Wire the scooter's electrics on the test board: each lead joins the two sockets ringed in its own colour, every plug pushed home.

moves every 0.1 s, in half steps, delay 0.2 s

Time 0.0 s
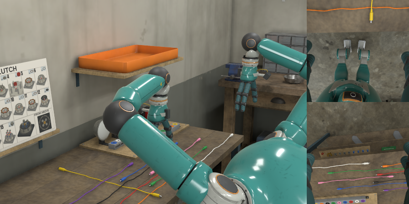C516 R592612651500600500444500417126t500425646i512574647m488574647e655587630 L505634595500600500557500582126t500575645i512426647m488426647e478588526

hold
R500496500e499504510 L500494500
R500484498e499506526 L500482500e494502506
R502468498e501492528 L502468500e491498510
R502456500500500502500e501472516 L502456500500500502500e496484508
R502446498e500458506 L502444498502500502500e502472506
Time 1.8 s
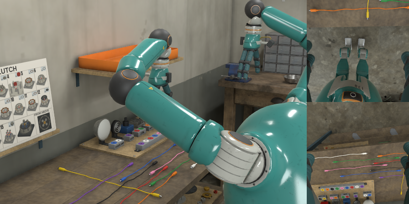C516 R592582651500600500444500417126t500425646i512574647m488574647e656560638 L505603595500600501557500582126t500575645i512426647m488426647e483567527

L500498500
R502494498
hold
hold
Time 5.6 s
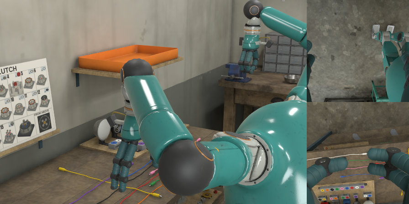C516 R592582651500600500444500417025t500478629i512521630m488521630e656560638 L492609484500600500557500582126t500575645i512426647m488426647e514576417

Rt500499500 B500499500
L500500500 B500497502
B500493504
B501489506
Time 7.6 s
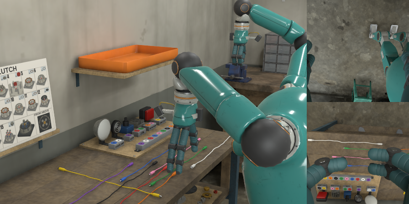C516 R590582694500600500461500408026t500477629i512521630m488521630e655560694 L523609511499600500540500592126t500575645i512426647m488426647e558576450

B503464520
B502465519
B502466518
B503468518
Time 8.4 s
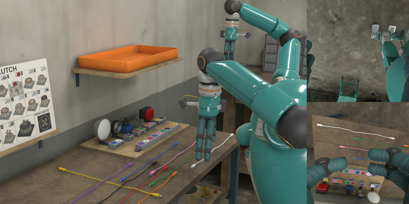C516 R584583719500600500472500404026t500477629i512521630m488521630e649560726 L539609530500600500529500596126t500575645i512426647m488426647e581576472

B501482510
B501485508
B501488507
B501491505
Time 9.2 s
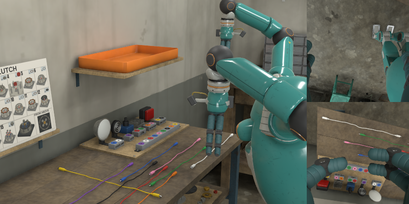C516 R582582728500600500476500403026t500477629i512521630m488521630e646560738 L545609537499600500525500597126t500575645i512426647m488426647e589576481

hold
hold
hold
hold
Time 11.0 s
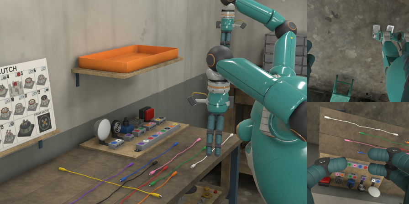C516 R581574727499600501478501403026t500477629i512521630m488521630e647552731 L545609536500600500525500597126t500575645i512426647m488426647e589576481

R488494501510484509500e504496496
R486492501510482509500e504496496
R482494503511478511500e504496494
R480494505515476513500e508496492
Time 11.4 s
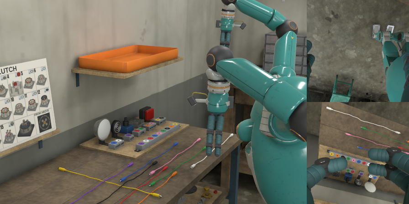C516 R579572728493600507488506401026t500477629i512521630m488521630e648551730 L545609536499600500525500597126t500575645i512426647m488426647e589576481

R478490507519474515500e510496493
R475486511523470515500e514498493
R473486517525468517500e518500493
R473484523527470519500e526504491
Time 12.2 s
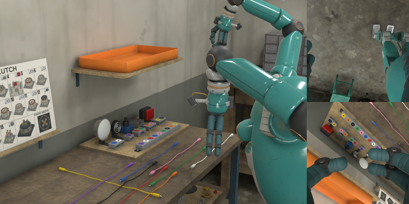C516 R567567735462587530523540411026t500477629i512521630m488521630e656551726 L545609536500600500525500597126t500575645i512426647m488426647e589576481

R482474531539468520500e538518492
R484470529543468518500e538522494
R489468527547468518500e538526494
R491466524549468517500e540530496
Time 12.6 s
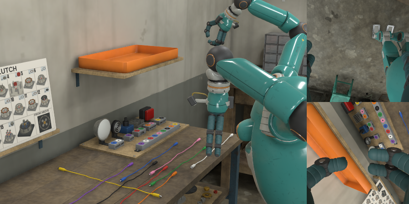C516 R563561742441570541533567433026t500477629i512521630m488521630e664555725 L545609536500600500525500597126t500575645i512426647m488426647e589576481

R493464518553468517500e540534496
R493464512555468517500e538538496
R494466504559466515500
R494468498559468517500
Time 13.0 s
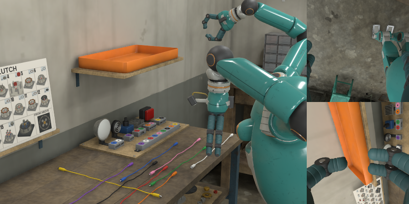C516 R560553747422543546534590473026t500477629i512521630m488521630e672563724 L545609536500600500525500597126t500575645i512426647m488426647e589576481

R486476491551468523500
R477488489539470524500
R471496486525470525500
R469502484515470527500e504522508
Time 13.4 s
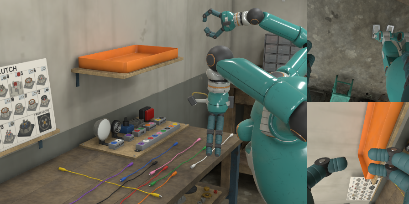C516 R557546746408512536520596519026t500477629i512521630m488521630e678573725 L545609536499600500525500597126t500575645i512426647m488426647e589576481

R471506478511470529500e502516508
R477504473511468529500
R482496461515466529500
R483488443524464531500e483516521
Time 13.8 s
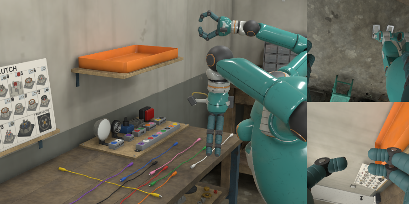C516 R550546741402489515494595532026t500477629i512521630m488521630e678577728 L545609536499600500525500597126t500575645i512426647m488426647e589576481

R486482423532460530500e475512527
R489484407539456524500e470504528
R495496402543456518500e469500526
R501514402543458512500e467500524
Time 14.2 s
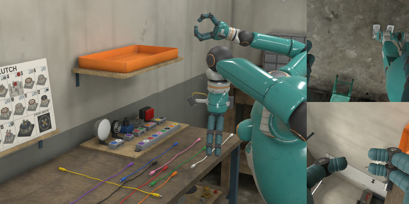C516 R547542727407468482463582544026t500477629i512521630m488521630e673580733 L545609536500600500525500597126t500575645i512426647m488426647e589576481

R505530404544458506500e467498522
R511546408546456502500e465496522
R514564417546456496500e465498522
R518576427546458492500e463498522
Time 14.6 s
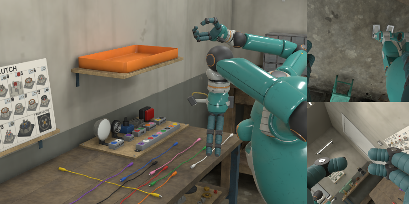C516 R548546704422473444441561552026t500477629i512521630m488521630e666579738 L545609536500600500525500597126t500575645i512426647m488426647e589576481

R521588439549460489500e463494518
R524596453549462485500e463494516
R524602469551466479500e463500518
R525602485551470479500e463498516
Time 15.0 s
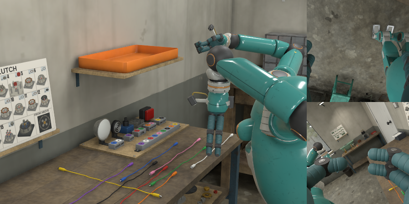C516 R553565688443503418428547551026t500477629i512521630m488521630e658579742 L545609536500600500525500597126t500575645i512426647m488426647e589576481

R524606501551472477500e465494514
R523602515551476475500e465494512
R523596529551482475500e465496510
R520586541551486475500e467498510
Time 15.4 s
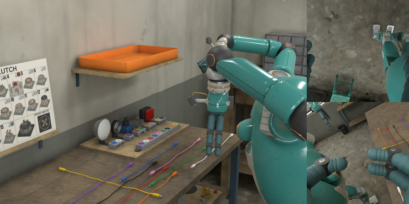C516 R559589686466543416423539551026t500477629i512521630m488521630e650578745 L545609536499600500525500597126t500575645i512426647m488426647e589576481

R519578551551490475500e468494508
R517570557549492475500e468496508
R513560563549494479500
R511550567549498481500
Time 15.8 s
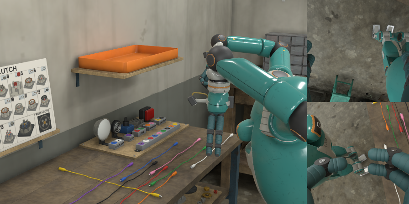C516 R564608696485576437425533557026t500477629i512521630m488521630e644577747 L545609536499600500525500597126t500575645i512426647m488426647e589576481

R509538567545500480500
R507532564543500482500
R501526558543500486500
R497520552541500488500
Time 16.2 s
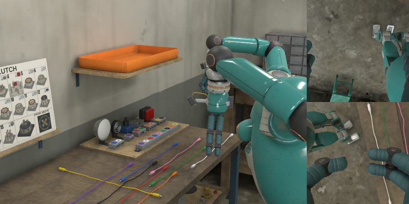C516 R566619711499594467428522566026t500477629i512521630m488521630e638576748 L545609536499600500525500597126t500575645i512426647m488426647e589576481

R492516546537496490500
R484514535530490492500
R479516521526486493500
R476518509520482497500e462494500
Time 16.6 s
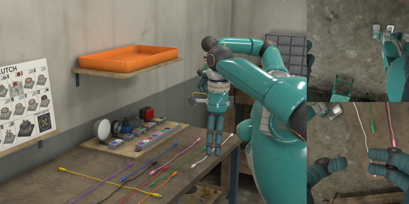C516 R565624723507600496428508569026t500477629i512521630m488521630e630576749 L545609536499600500525500597126t500575645i512426647m488426647e589576481

R476518499514480497500
R478516493510482499500
R482516491506484498500
R484512491504486498500
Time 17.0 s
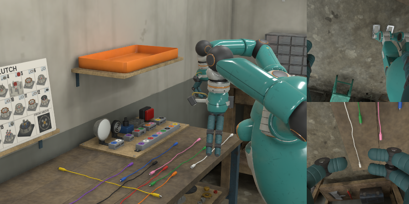C516 R560628725510599511420501560026t500477629i512521630m488521630e622575749 L545609536499600500525500597126t500575645i512426647m488426647e589576481

R488510491502490500500
R492508494502492500500
R494504496
R498500498500498500500
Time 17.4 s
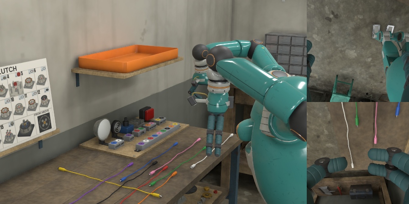C516 R557630723509599515415500552026t500477629i512521630m488521630e618575749 L545609536500600500525500597126t500575645i512426647m488426647e589576481

R500500500
hold
hold
R485520509
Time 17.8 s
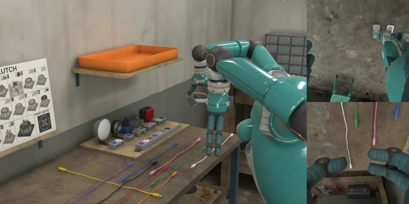C516 R556631723509598515414500550026t500477629i512521630m488521630e617575749 L545609536500600500525500597126t500575645i512426647m488426647e589576481

R469540520
R459552526
R456556528
R456558528
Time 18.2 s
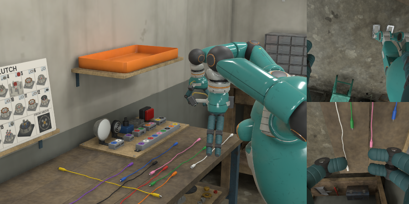C516 R551638726509598515414500550026t500477629i512521630m488521630e613577749 L545609536500600500525500597126t500575645i512426647m488426647e589576481

R454556528
R455556526
R457558526
R456556528
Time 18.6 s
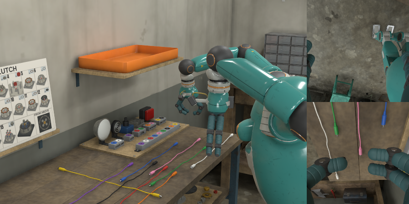C516 R540651732509598515414500551026t500477629i512521630m488521630e605582748 L545609536499600500525500597126t500575645i512426647m488426647e589576481

R459552526
R463548522e466518492
R467542520e466514490
R473532517
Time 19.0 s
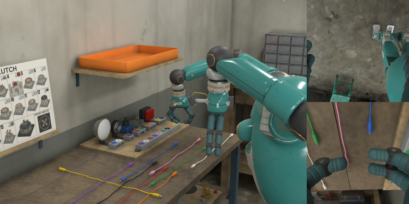C516 R531663738509598515414500551026t500477629i512521630m488521630e596587747 L545609536499600500525500597126t500575645i512426647m488426647e589576481

R479528513
R488516507
hold
hold
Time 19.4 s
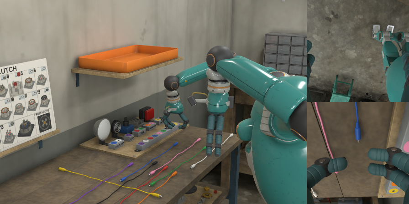C516 R526668741509599515414500551026t500477629i512521630m488521630e592590745 L545609536500600500525500597126t500575645i512426647m488426647e589576481

hold
R496514496
R494530492500498500500
R495532490
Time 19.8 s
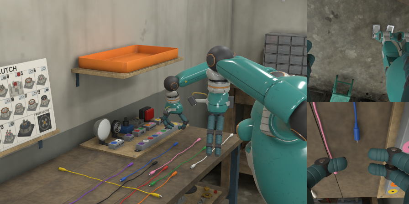C516 R526669740509599515414500551026t500477629i512521630m488521630e591591745 L545609536499600500525500597126t500575645i512426647m488426647e589576481

R494524492
R496514494
hold
hold
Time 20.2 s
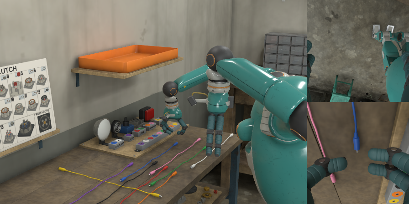C516 R525675738509598515413500550026t500477629i512521630m488521630e589593745 L545609536500600500525500597126t500575645i512426647m488426647e589576481

hold
R500522500
R498544498
R498548496
R498540496
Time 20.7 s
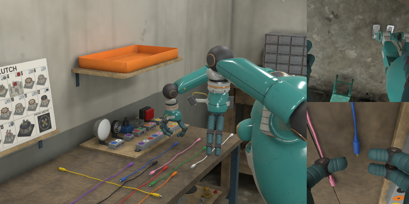C516 R525680738509599515413500550026t500477629i512521630m488521630e588596744 L545609536500600500525500597126t500575645i512426647m488426647e589576481

R498532498
R500528500
R500520500
R500514500
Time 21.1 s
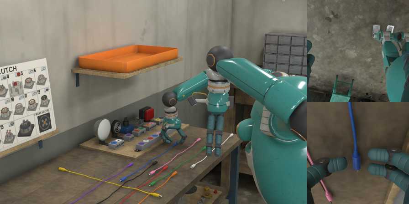C516 R524687738509599515414500550026t500477629i512521630m488521630e586599743 L545609536500600500525500597126t500575645i512426647m488426647e589576481

R500508500
Ri500501501
Ri500501502
hold
Rt500505500i500498502m500496500
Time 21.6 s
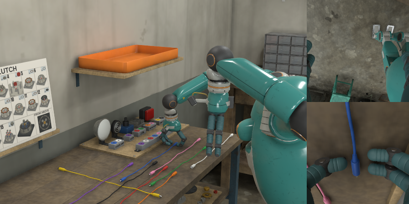C516 R524689738508599515414499550026t500477629i512520629m488521630e586600743 L545609536500600500525500597126t500575645i512426647m488426647e589576481

Ri500497501m500495500
Rt500505500i500496501
Rt500503500i500496501m500495500
Rt500503500i500497501m500495500
Ri500497501m500495500
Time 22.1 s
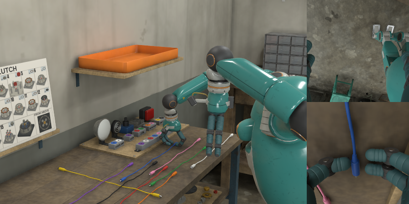C516 R524689738508599515414499550016t500483629i512516629m488516630e586600743 L545609536500600500525500597126t500575645i512426647m488426647e589576481

Rt500503500i500497501m500495500
Rt500503500i500497501m500495500
Rt500504500i500497501m500495500
Rt500499500i500497501m500501500
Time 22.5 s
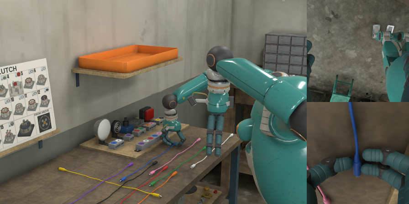C516 R524689738508599515414499550009t500486630i512513629m488510631e586600743 L545609536500600500525500597126t500575645i512426647m488426647e589576481

Ri500497502m500501500
Ri500496501
Rt500499500i500496501
Ri500496501
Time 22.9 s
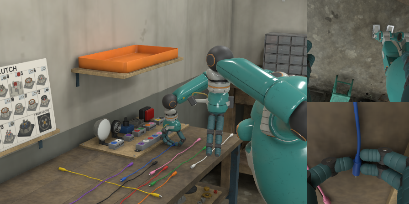C516 R524689738508599515414499550008t500485630i512510630m488510631e586600743 L545609536500600500525500597126t500575645i512426647m488426647e589576481

Ri500496501
Ri500496501
Rt500509496i500496498m500493497
Rt500517489i500490493m500487492
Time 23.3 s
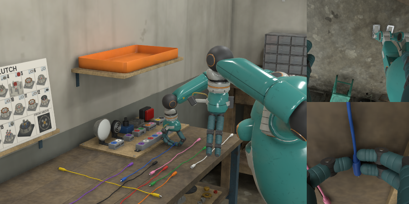C516 R524689738508599515414499550007t500484630i512506630m488510631e586600743 L545609536500600500525500597126t500575645i512426647m488426647e589576481

Rt500522484i500485489m500482488
R502498498t500521485i500485490
R502492500
R500484500t500520486i500486491m500482489
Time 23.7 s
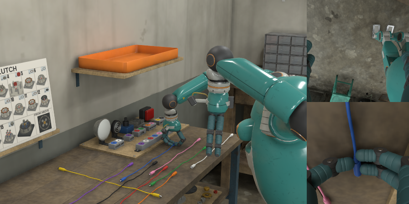C516 R524689738508599515413500550003t500487629i512505629m488510631e586600743 L545609536500600500525500597126t500575645i512426647m488426647e589576481

R500478500t500517489i500488493m500484491
R500474500t500516490i500489494m500485492
R500474500i500488493m500485491
R500484500t500516489
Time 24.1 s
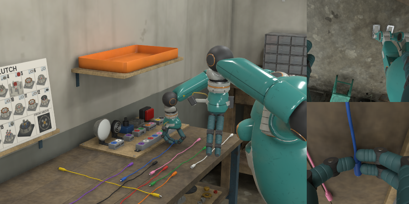C516 R524684738508599515413500550003t500488630i512506630m488510632e587598744 L545609536499600500525500597126t500575645i512426647m488426647e589576481

hold
hold
R486472493498506502500
R471444482494512504500
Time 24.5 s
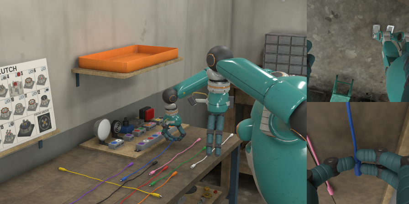C516 R524682738508599515413500550003t500488630i512506630m488510632e587597744 L545609536500600500525500597126t500575645i512426647m488426647e589576481

R458430466485520509500e490472491
R450432451477530517500
R439436441473534525500
R435450441468532530500
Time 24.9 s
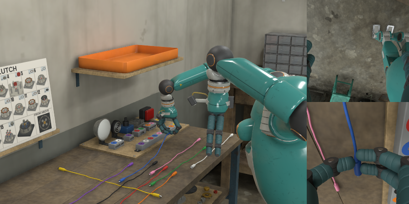C516 R516668730502600503422500563003t500488630i512506630m488510632e586592743 L545609536499600500525500597126t500575645i512426647m488426647e589576481

R425462448466528536500
R420474460466524538500t500518487i500486491m500483489
R415482476466518542500t500520485i500485490m500481488
R414490494468512546500t500521484i500483489m500480487
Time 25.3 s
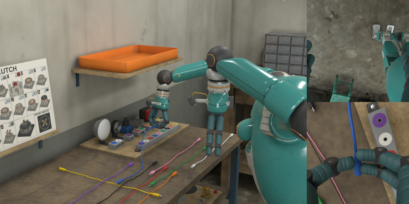C516 R499658718476595480438500578003t500488630i512506630m488510632e586593743 L545609536500600500525500597126t500575645i512426647m488426647e589576481

R418496506467510548500t500521483
R421500510467508548500
R427504512469510548500t500522483
R433508515471516551500
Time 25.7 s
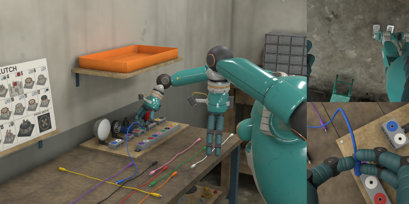C516 R480656718444573462444501583003t500488630i512505630m488510632e587603744 L545609536499600500525500597126t500575645i512426647m488426647e589576481

R441510513478526547500e512566499
R449510509482534543500e510556497
R454508504486538539500
R456508504490540534500
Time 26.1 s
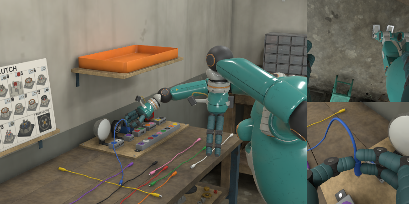C516 R466656721417542464461500592003t500488630i512506630m488510632e588618743 L545609536500600500525500597126t500575645i512426647m488426647e589576481

R458510502495536528500
R458508502497530522500t500521484i500484489m500480487
R456510502499522516500t500518487i500486491m500483489
R456508502499514510500t500517488i500487492m500484490
